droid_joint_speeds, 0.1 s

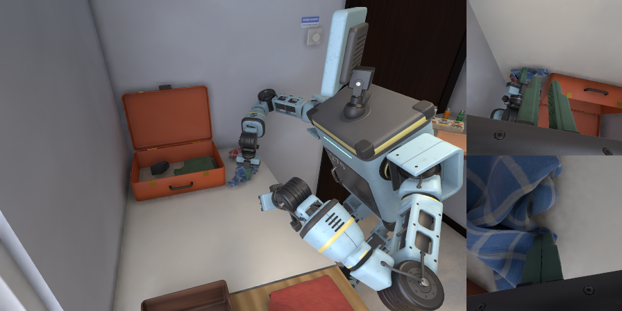R joints 122 68 -112 124 79 -73 -1, 405 -321 14, 1 -1 -100, -86 51 -1, 0. L joints 94 47 -55 116 101 -71 -27, 460 89 191, 0 -71 -71, 100 0 0, 12. Torso joints 369. Base. Camera 734 720 773, -21 -84 -50, -97 26 -3

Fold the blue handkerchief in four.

[0.00, -0.01, 0.00, -0.01, 0.01, 0.00, -0.01, 1.00, 0.00, 0.00, 0.00, 0.00, 0.00, 0.00, 0.00, 0.89, 0.000, 0.000, 0.000, 0.00]
